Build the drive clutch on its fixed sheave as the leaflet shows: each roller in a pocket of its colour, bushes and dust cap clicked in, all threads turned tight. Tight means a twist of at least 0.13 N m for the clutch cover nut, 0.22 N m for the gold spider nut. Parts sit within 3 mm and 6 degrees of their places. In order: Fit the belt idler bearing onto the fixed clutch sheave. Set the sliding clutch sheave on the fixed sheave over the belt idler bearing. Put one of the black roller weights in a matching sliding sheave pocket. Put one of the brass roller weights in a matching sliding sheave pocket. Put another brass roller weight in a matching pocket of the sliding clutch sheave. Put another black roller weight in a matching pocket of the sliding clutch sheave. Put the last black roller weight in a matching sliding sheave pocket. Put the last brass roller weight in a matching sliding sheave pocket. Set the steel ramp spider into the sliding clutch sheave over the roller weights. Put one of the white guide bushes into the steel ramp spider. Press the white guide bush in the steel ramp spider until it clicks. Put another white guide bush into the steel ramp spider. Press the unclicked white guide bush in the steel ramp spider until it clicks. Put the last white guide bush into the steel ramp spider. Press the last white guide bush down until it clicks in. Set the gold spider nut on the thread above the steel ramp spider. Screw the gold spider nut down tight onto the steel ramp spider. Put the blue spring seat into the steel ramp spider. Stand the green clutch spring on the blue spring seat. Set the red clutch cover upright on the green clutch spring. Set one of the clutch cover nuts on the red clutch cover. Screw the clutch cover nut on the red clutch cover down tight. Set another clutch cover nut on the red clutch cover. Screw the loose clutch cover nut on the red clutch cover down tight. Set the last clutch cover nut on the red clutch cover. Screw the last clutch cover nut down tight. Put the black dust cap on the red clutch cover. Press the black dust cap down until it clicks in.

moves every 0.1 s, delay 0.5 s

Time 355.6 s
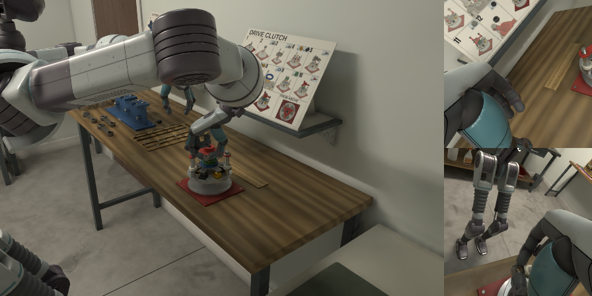C525 R487636521500600499400500509005t524539633i527573635m509556578e489533430 L459626602500600500400500491043t522474653i533410655m509410655e338587664

hold
hold
hold
hold
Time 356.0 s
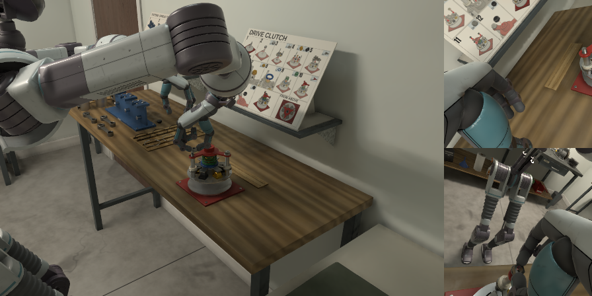C525 R478636533500600499401500490005t524539633i527573635m509556578e492535442 L459626602500600500400500491043t522474653i533410655m509410655e338588664

R500502500499500501500e502506500
R500505500499500502500e504512501
R500507500499500502500e505516499
R501505501e504514498
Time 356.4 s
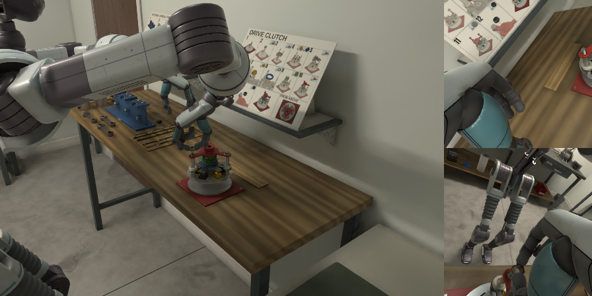C525 R477636533500600500401500489005t525539633i527573635m509556578e492535442 L459626602500600500400500491043t522474653i533410655m509410655e338587664

R500504500
hold
R499500500
hold
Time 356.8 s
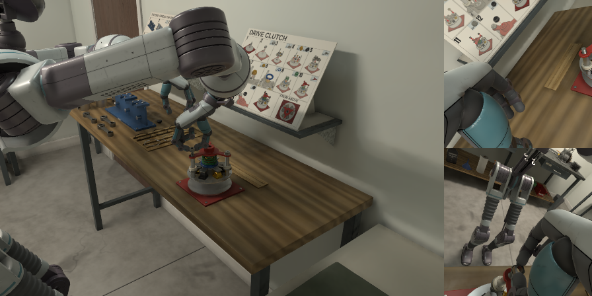C525 R477638533498600499401498489005t525539633i527573635m509556578e493538442 L459626602500600500400500491043t522474653i533410655m509410655e338588664

hold
R500503500
R500505500500503500500
R501505500500516500500
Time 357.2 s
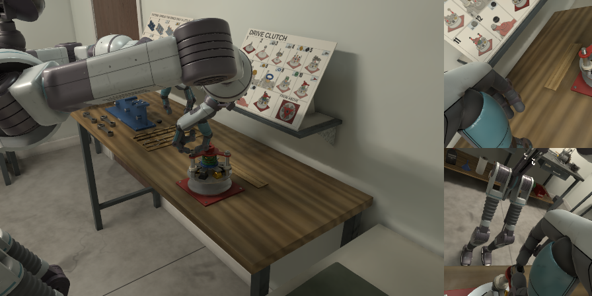C525 R477639533498600499401498489005t525539633i527573635m509556578e494540441 L459626602500600500400500491043t522474653i533410655m509410655e338587664

R501502500500531500500
R502501499501540500500
R502500498501543500500
R501500498501543500500
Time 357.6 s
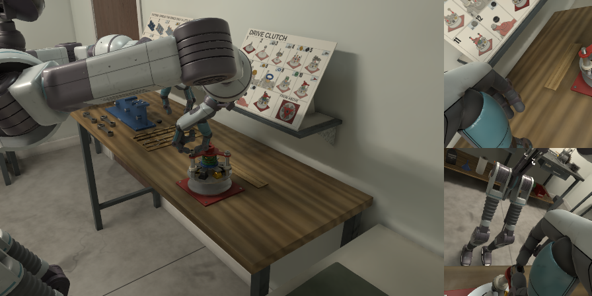C525 R477640533498600499401498490005t525539633i527573635m509556578e494541441 L459626602500600500400500491043t522474653i533410655m509410655e338587664

R501500499501542500500e483497458
R501500499501542500500
R501500498501542500500
R500500498502541500500e479473476
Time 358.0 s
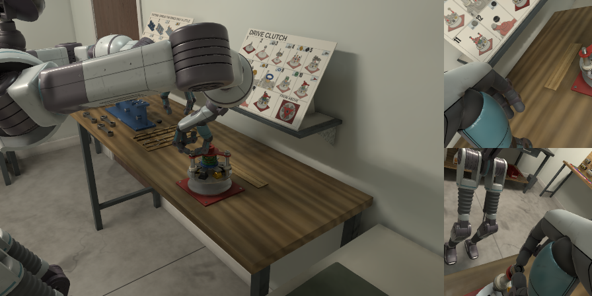C525 R478640533498600499405498531005t524540633i527573635m509556578e491542427 L459626602500600500400500491043t522474653i533410655m509410655e338587664

R499500498501538499500
R498500499501526499500
R498499500501512499500
R499500499
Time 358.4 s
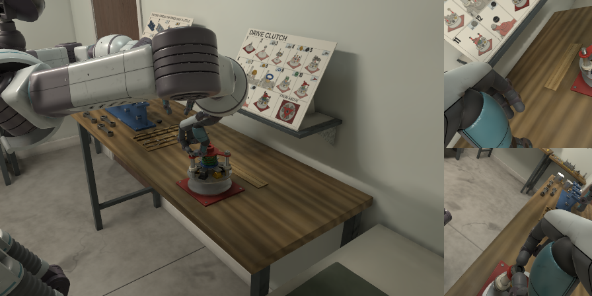C525 R479641533497600500439498579005t524540633i527573635m509556578e484539412 L459626602500600500400500491043t522474653i533410655m509410655e338587664

hold
hold
Rt501504499i500496498
hold
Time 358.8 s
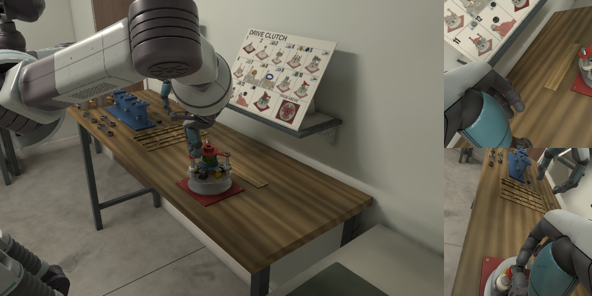C525 R479641532498600502480497598005t523539633i527573635m509556578e478526412 L459626602500600500400500491043t522474653i533410655m509410655e338588664

R499498500498500499500t500502499i500498499
R499496500497500498500t501500500i501500500
R499495501t500499500i500501500
R499494501t500499500
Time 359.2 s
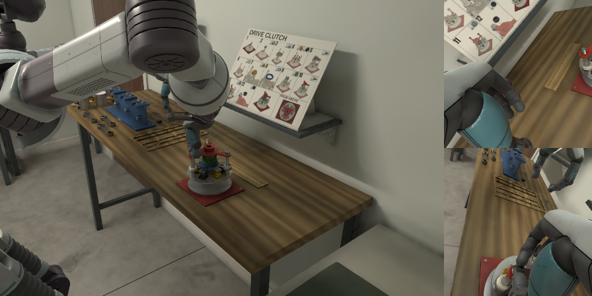C525 R479641532499600503480497598005t524540633i527573635m509556578e478525412 L459626602500600500400500491043t522474653i533410655m509410655e338588664

R499495500t500498500i500502500
R500496500t500497500i500503500
R500497501t500494500i499508500m500499506
R500497502t501492501i499510500m500498509
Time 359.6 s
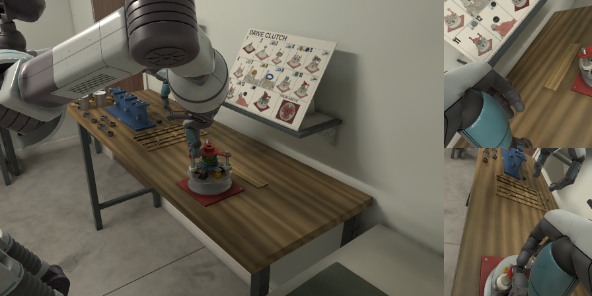C525 R479640532500600500480500598006t523539633i527574636m509556578e477521414 L459626602500600500400500491043t522474653i533410655m509410655e338588664

R500497503t501490501i498512500m500499510
R499496503t500489503i498511500m500500508
R499497503t497489508i497511505m500500506
R499498503t496489513i497509510
